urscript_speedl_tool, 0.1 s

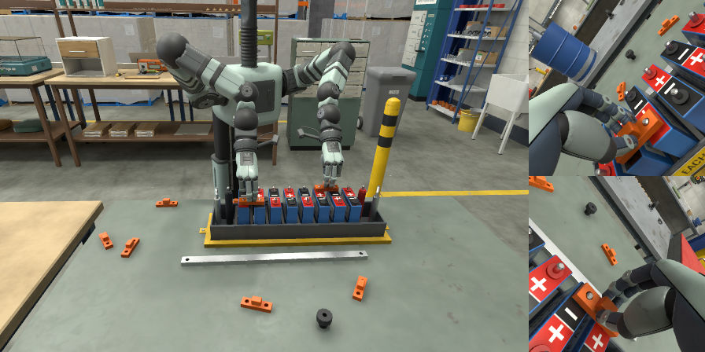R -27 429 690, 0 100 -2, 6 -2 -100, 9, tips 13 29 104, 20 51 105, 6 51 105, -8 36 47. L 190 427 766, 1 99 -14, -4 14 99, 9, tips 13 -28 104, 20 -50 105, 5 -50 105, -9 -36 47. Base. Camera 572, 1 47 88, 100 -2 0

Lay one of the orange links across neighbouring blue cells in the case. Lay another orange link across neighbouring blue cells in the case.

speedl(in_tool([0.000, 0.000, 0.000, 0.00, 0.00, 0.00]), a=5) # right
rq_move(229) # right
set_thumb([-0.005, -0.045, 0.010]) # right
set_index([0.005, 0.026, 0.005]) # right
set_middle([0.004, 0.026, 0.006]) # right
set_ring([0.000, 0.000, 0.000]) # right
speedl(in_tool([0.002, -0.001, 0.004, 0.00, 0.00, 0.04]), a=5) # left
rq_move(255) # left
set_thumb([-0.005, 0.051, 0.015]) # left
set_index([0.005, -0.026, 0.010]) # left
set_middle([0.000, -0.025, 0.010]) # left
set_ring([0.000, 0.000, 0.000]) # left
set_base([0.000, 0.000, 0.00])
